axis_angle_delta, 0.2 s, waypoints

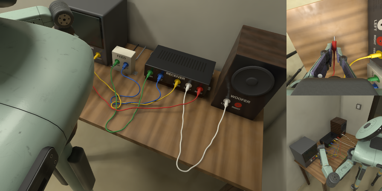R 574 107 858, 5 10 -99, 90 -43 0, 12. Base. Camera -38 -296 1447, 66 8 -75, 19 -98 6

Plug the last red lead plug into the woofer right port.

position: -0.8 -3.5 4.1; rotation: 0.10 -0.01 -1.00 5.3; gripper: 0.0
